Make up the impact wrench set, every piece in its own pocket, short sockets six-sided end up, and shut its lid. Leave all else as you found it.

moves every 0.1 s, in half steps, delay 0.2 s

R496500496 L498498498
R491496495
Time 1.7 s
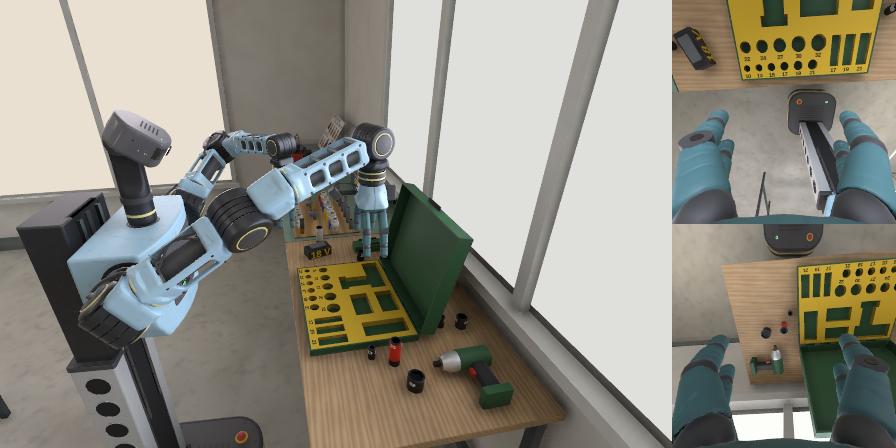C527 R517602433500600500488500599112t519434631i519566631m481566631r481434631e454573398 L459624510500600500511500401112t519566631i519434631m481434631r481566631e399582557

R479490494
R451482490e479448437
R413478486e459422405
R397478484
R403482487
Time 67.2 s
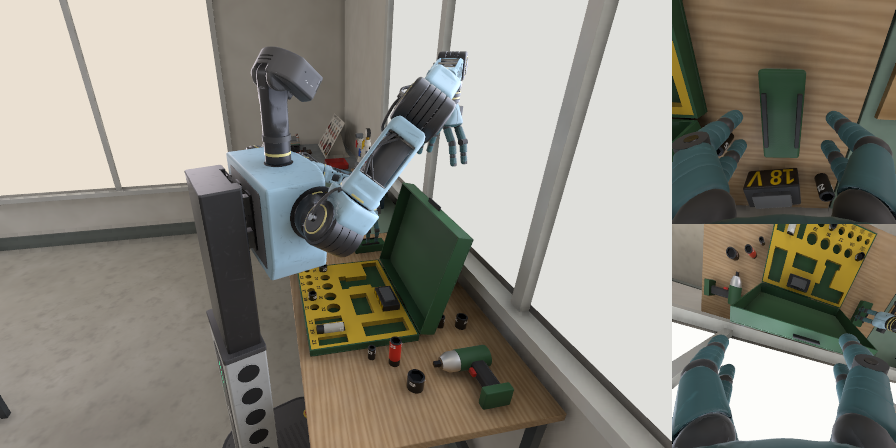C527 R569571493500600500452500588112t519434631i519566631m481566631r481434631e538531424 L532688592500600500478500598084t518551631i519451631m481450631r481550631e463605572

L500540496t500496500i500506500m500505500r500495500
L498524496t500496500i500506500m500505500r500495500
Lt500495500i500506500m500505500r500495500
Lt500495500i500506500m500505500r500495500
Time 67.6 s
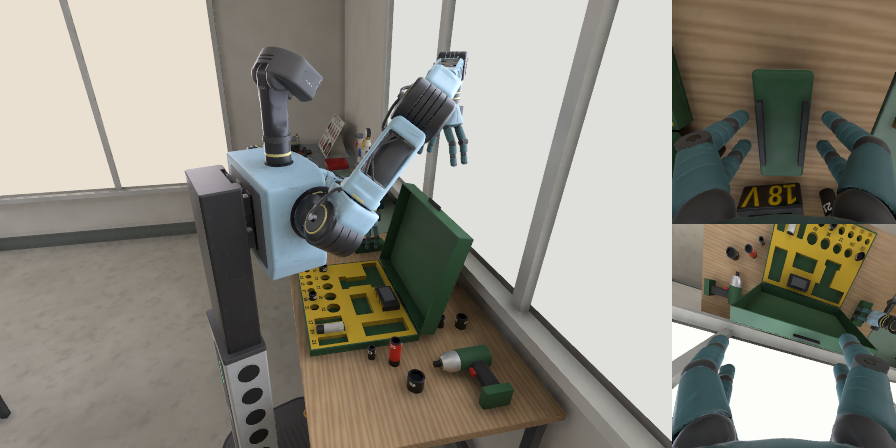C527 R569571493500600500452500588112t519434631i519566631m481566631r481434631e538531424 L532695592500600500478500598073t518546631i519457631m481455631r481545631e465609569

L498500498t500495500i500506500m500505500r500495500
Lt500495500i500505500m500505500r500495500
Lt500495500i500505500m500505500r500495500
Lt500495500i500500501m500505500r500495500
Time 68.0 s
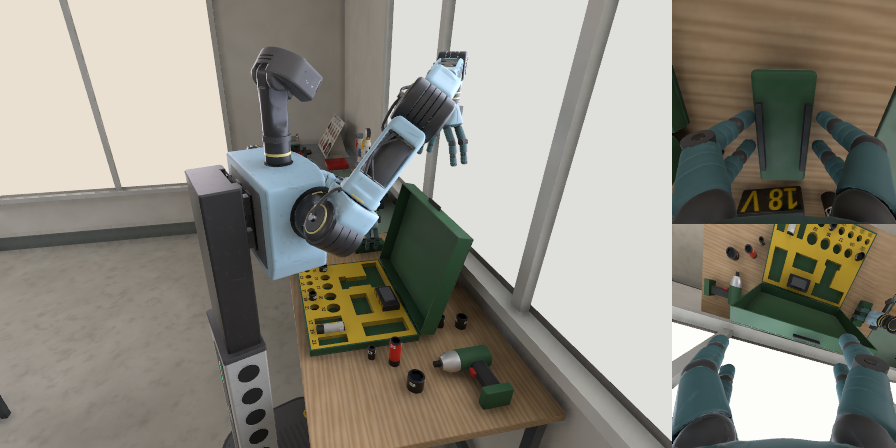C527 R569571493500600500452500588112t519434631i519566631m481566631r481434631e538531424 L532696592500600500478500598061t518540631i519463631m481461631r481539631e466609569

Lt500495500i500499500m500505500r500495500
Lt500495500m500505500r500495500
Lt500495499i500509499m500509499r500492499
Lt500485497i500526495m500525495r500477495
Lt500476494i500538488m500539487r500463488
Lt500474493i500540486m500541485r500461486
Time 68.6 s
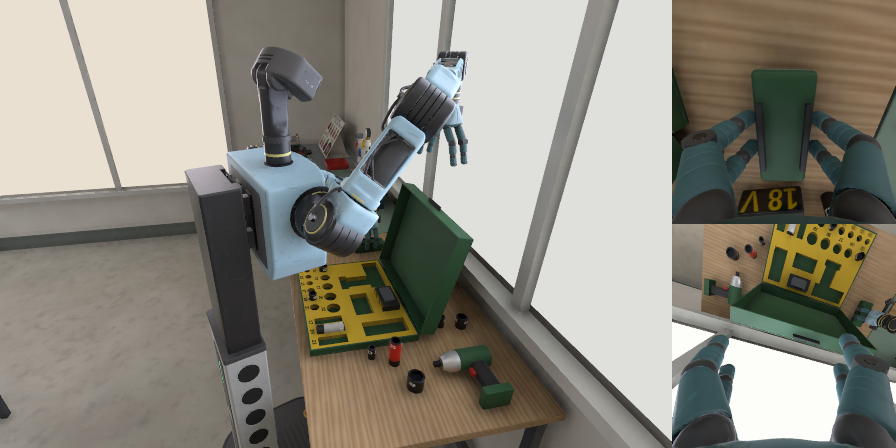C527 R569571493500600500452500588112t519434631i519566631m481566631r481434631e538531424 L532696592500600500478500598054t518535631i519464631m481464631r481534631e466609569

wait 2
L498472498
L498444498
L500410496502498498500
L499394494504496498500e471450529
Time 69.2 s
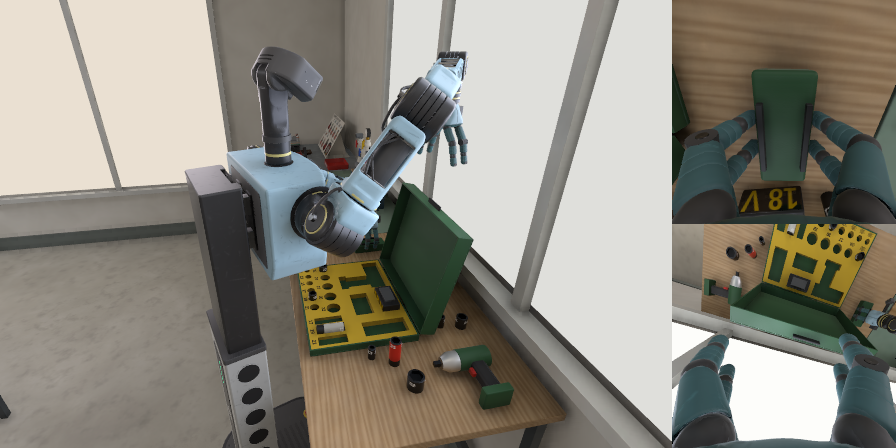C527 R570571493500600500452500588112t519434631i519566631m481566631r481434631e538531424 L532694592500600501478499598051t518534631i519466631m481466631r481533631e464608570

L499408488509494495500
L495434477513496495500
L481456452518510502500
L466466424519526510500
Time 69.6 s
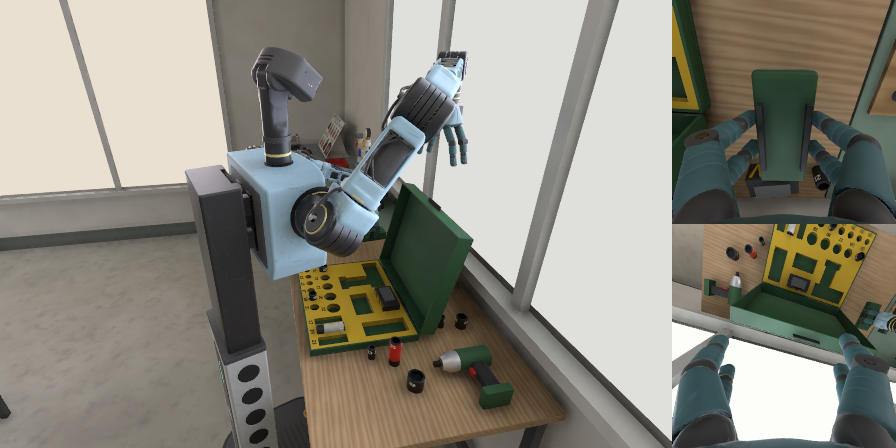C527 R569571493500600500452500588112t519434631i519566631m481566631r481434631e538531424 L532680591502600504476496597051t518534631i519466631m481466631r481533631e459601575

L452468390518544522500
L445470365515554528500
L453474344509550527500
L465482333503538523500
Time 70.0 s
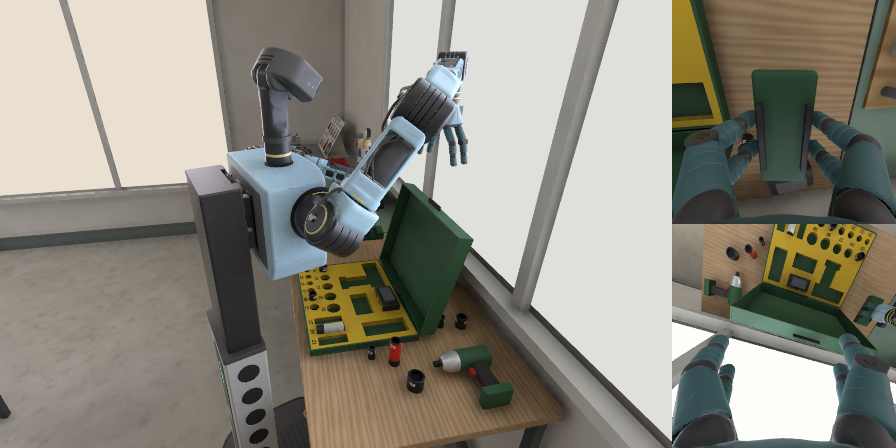C527 R569571493500600500452500588112t519434631i519566631m481566631r481434631e537531424 L526675578496599514494485599051t518534631i519466631m481466631r481533631e455599576

L483488329498522514500e550514482
L496494326495510507500e563518475
L506498326494500503500e572522468
L512500324492494499500e579528459
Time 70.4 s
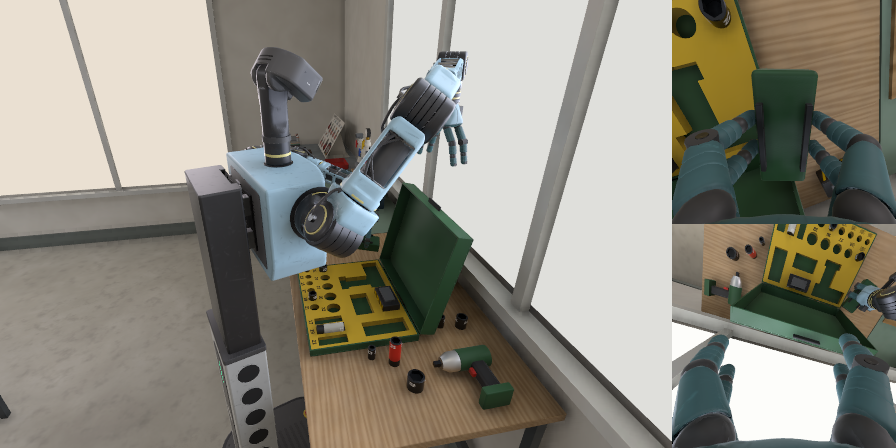C527 R569571493500600500452500588112t519434631i519566631m481566631r481434631e538531424 L522673554490598517511484598051t518534631i519466631m481466631r481533631e460600575

L516502325493490495500e580534451
L520504323491486493500e583536441
L522504325491484491500
L524506326491482491500
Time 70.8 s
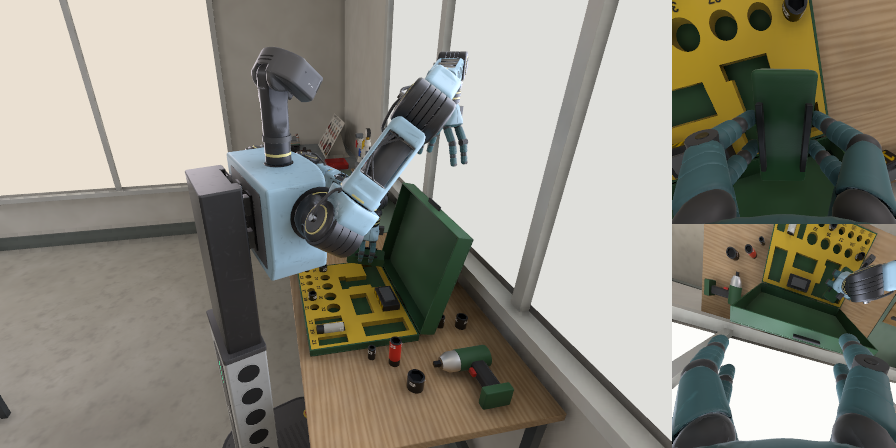C527 R570571493500600500452500588112t519434631i519566631m481566631r481434631e538531424 L525674527491599514507487599051t518534631i519466631m481466631r481533631e472604568

L524508328489480491500
L526508328489480491500
L526510328489480491500
L525510330489480491500
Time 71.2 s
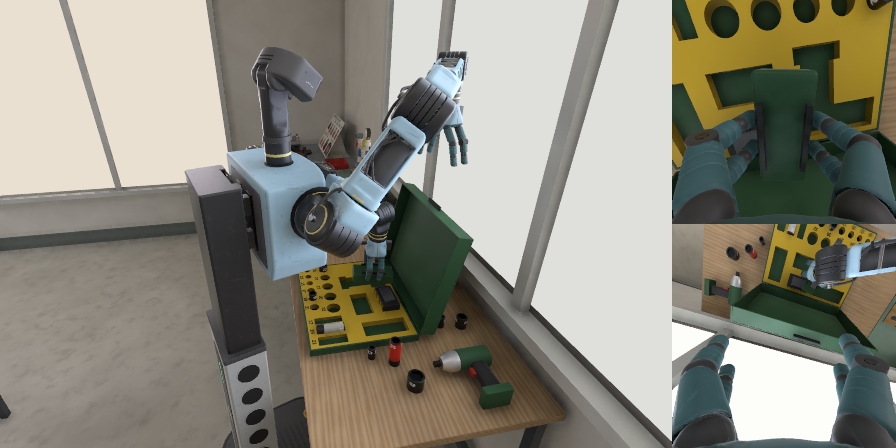C527 R570571493500600500452500588112t519434631i519566631m481566631r481434631e538531424 L529676501494599508496491600051t518534631i519466631m481466631r481533631e484611556

L525514336489482491500
L521518347489482491500
L518526379491486493500
L510534417
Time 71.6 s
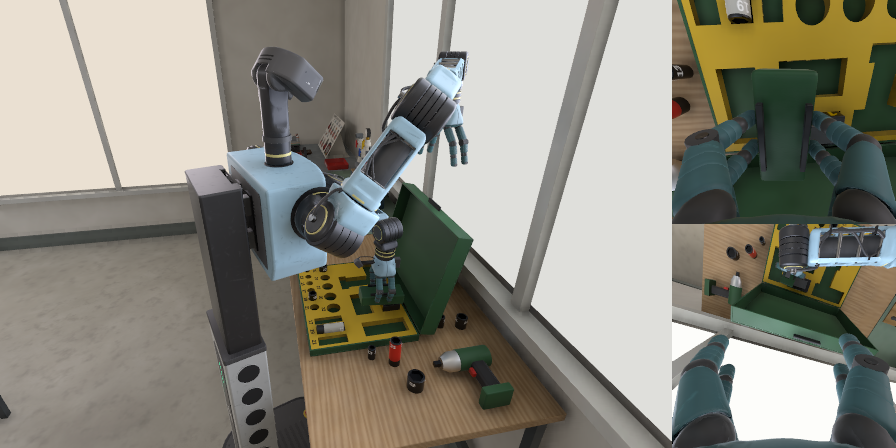C527 R570571493500600500452500588112t519434631i519566631m481566631r481434631e538531424 L533678476498600503486497599051t518534631i519466631m481466631r481533631e493616539

L505546454496496496500
L500554480
L499544494
L498528500
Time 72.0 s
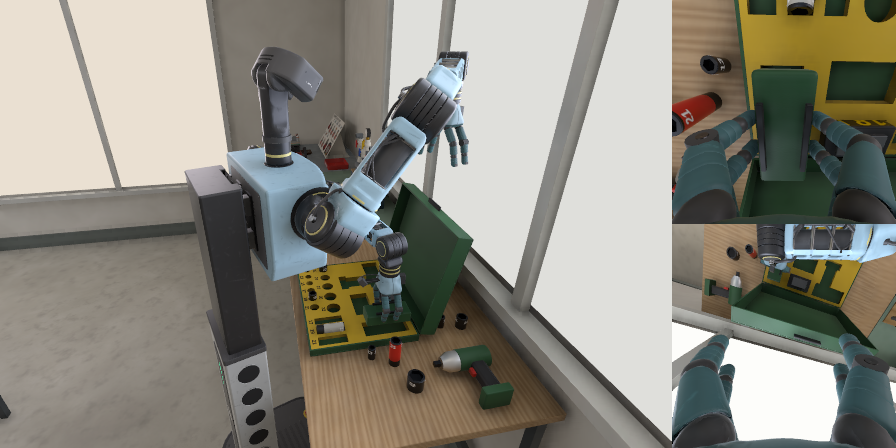C527 R570571492500600500452500588112t519434631i519566631m481566631r481434631e538531424 L535684466499600501482499598051t518534631i519466631m481466631r481533631e495620530

hold
hold
hold
hold
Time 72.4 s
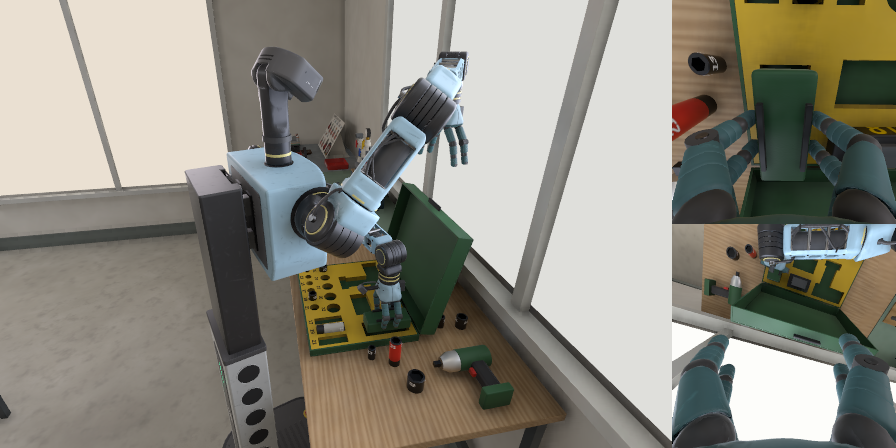C527 R570571492500600500452500588112t519434631i519566631m481566631r481434631e538531424 L535688465500600500482500598051t518534631i519466631m481466631r481533631e494621529

hold
hold
L498498502
L498498504e504494504
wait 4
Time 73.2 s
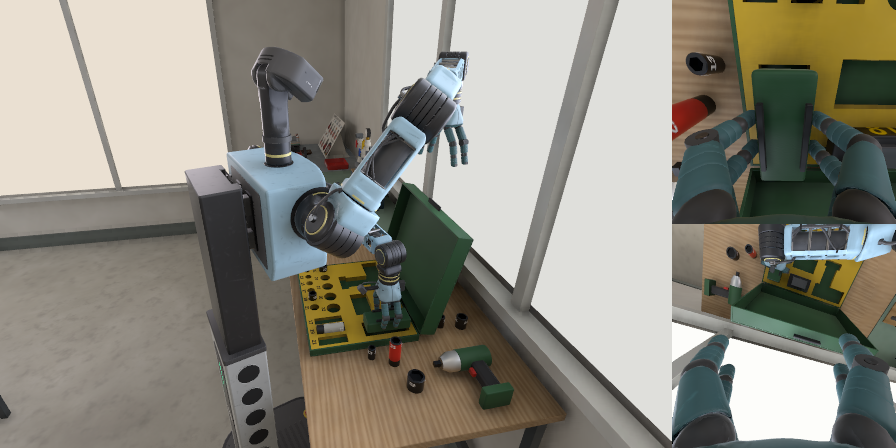C527 R570571492500600500452500588112t519434631i519566631m481566631r481434631e538531424 L535688466500600500482500598051t518534631i519466631m481466631r481533631e495621530

hold
L496498500496498498500
L494498499491498495500
L492498501487498492500
L494498501487500490500
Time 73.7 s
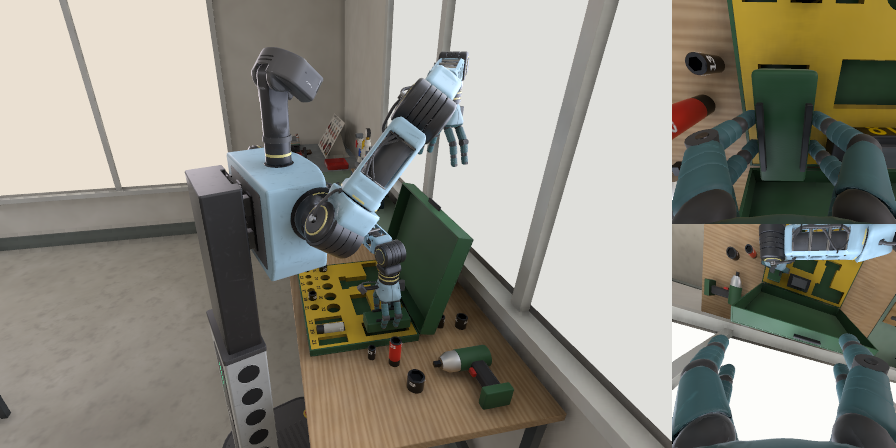C527 R570571492500600500452500588112t519434631i519566631m481566631r481434631e538531424 L535688466501600499481501598051t518534631i519466631m481466631r481533631e494621530

L494502501491500493500
L496504500
L496506500
hold
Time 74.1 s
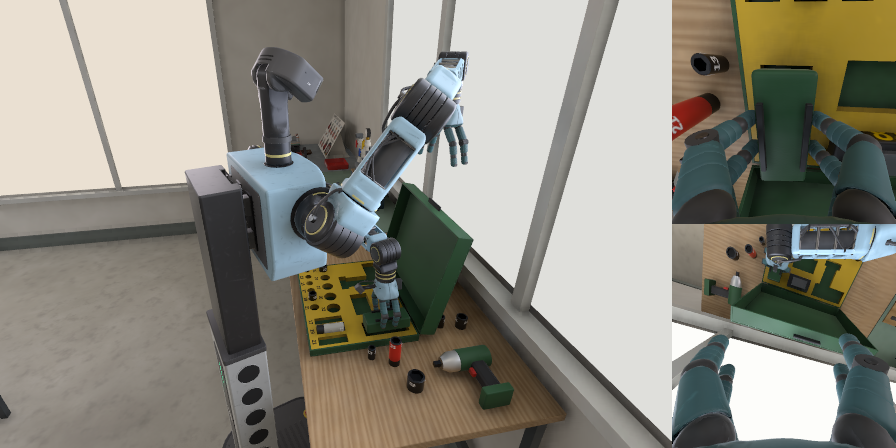C527 R570571493500600500452500588112t519434631i519566631m481566631r481434631e538531424 L534689466505600493481508598051t518534631i519466631m481466631r481533631e492622534

L496502502
L494500503
hold
L494500501502500502500
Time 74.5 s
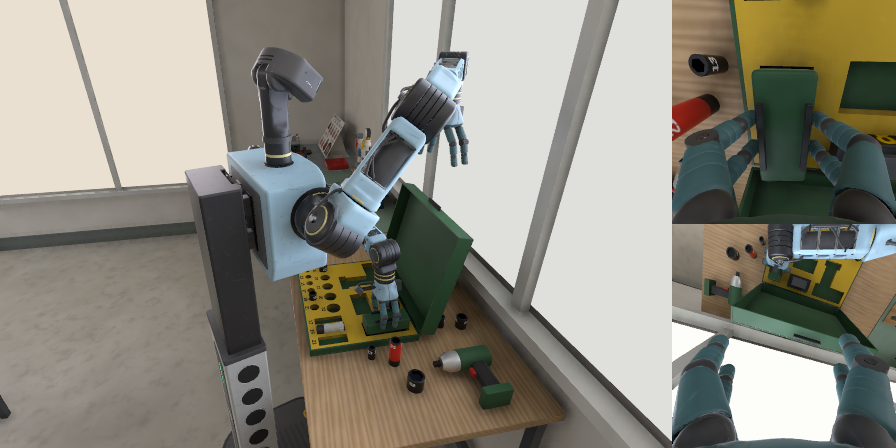C527 R570571492500600500452500588112t519434631i519566631m481566631r481434631e538531424 L534690466505600493481508598051t518534631i519466631m481466631r481533631e492622534

L496502500506500505500
L498504498509500507500
L500506496511500507500
L500508496511500507500
